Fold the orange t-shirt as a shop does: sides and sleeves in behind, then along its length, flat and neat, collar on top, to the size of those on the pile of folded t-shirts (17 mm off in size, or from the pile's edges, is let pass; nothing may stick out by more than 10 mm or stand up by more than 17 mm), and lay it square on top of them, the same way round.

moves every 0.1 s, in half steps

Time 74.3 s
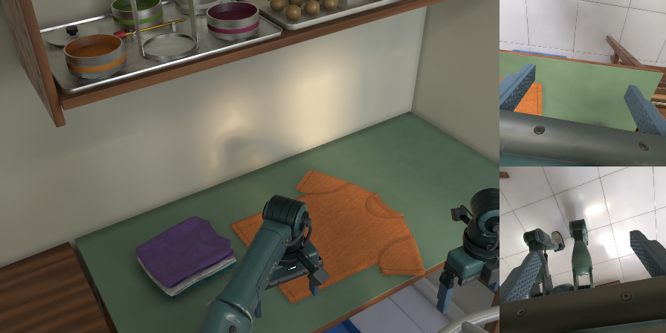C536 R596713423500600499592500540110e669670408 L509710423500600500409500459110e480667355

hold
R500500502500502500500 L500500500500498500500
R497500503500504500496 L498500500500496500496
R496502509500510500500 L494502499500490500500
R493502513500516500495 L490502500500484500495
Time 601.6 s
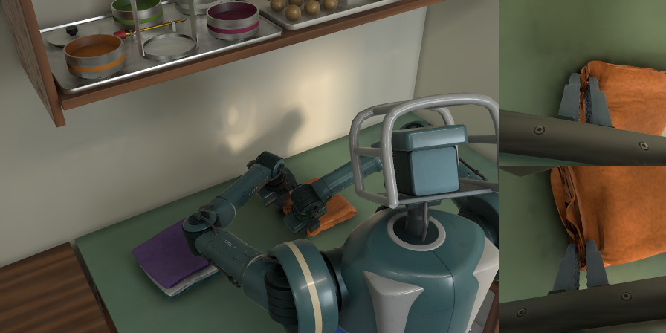C536 R531768535506588547583470546009e595692526 L515769560516593532584470546008e467715479

R504508501498500500500
hold
hold
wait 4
R502504500 L500504502
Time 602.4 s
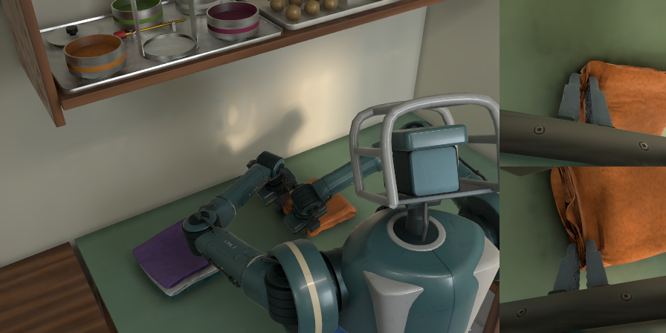C536 R531768535506588547583470546009e595692526 L515769560516593532584470546008e467715479

R504502501 L500500502
R504496501498500500500 L500494502500500502500
R504490501498500501500 L501488502
R504482501 L504482501497500503500
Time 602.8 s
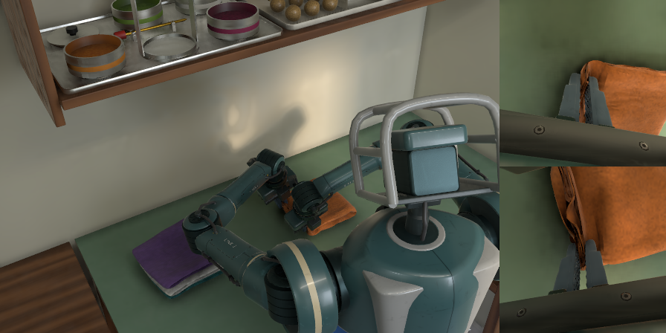C536 R531766535505589546584471547009e596691526 L515767561515594532584471546008e467715479

R505476503497500503500 L504476501497500503500
R507468504497500503500 L505468503499500504500
R507464504497500503500 L507462506499500506500
R511458507497500505500 L513458507497500505500
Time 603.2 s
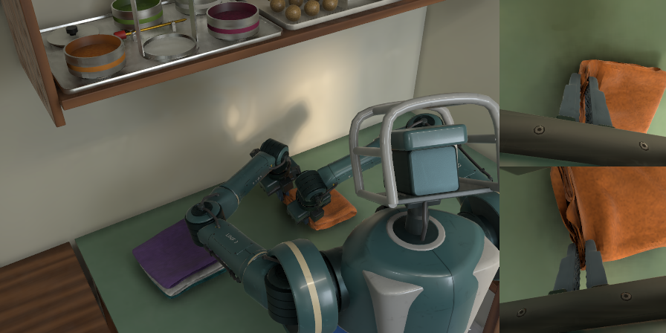C536 R533759536503590544584474547009e600687527 L516760561511595530585475547008e469711482

R516456510497500505500 L517456508497500505500
R520454511497500505500 L518452509497500505500
R520452511497502505500 L520450509498500508500
R520450509496502507500 L520450509498500508500
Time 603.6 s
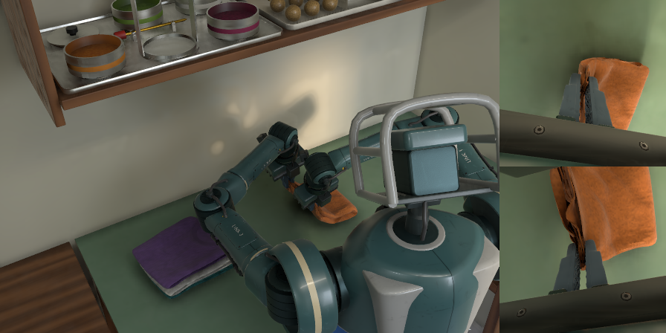C536 R536749538499591541586479547009e608682528 L520750563507596528586480547008e474705486

R520448509496500507500 L520450509496500507500
R518450509497500505500 L518450509496500507500
R516450510497500505500 L517450508496500507500
R511450507496500507500 L513450507497500505500
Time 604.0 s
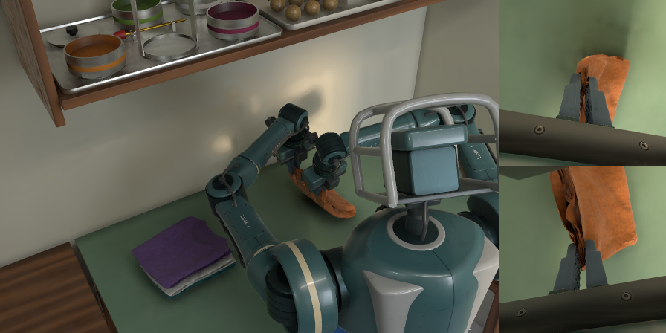C536 R540738541495592539586485548009e616678528 L524739565502597525587486548008e481698489

R507448504496500507500 L509448504499500506500
R500448500497500505500 L502448500498500508500
R496446499499500506500 L494446499496500507500
R493448496496500507500 L491446496496500507500
